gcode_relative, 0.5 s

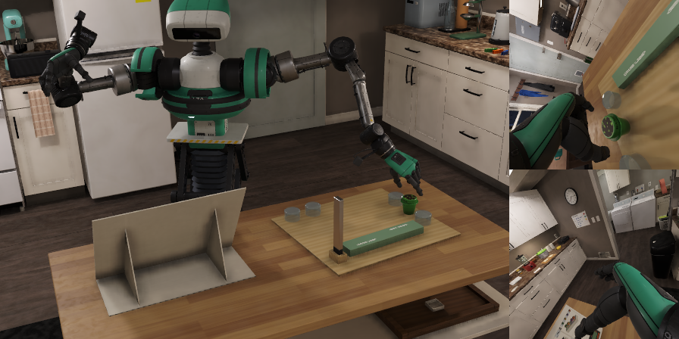R 557 -233 541, 68 51 -53, 59 -80 -2, 96, tips 15 -12 123, 21 106 124, 4 106 125, -13 107 122, -28 104 102. L 267 751 100, -29 34 -89, -74 -68 -2, 50, tips 15 -2 124, 15 -92 126, 6 -43 74, -10 -40 66, -21 -39 59. Base. Camera 2175 525 983, -91 -14 -39, -13 99 -4

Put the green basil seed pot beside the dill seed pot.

T2 G91 G1 X-0.8 Y-0.1 Z-11.1 A0.0 B0.0 C0.0 S43.0
T2 M100 (thumb) 0.4 -5.8 0.1
T2 M100 (index) 0.0 3.2 0.0
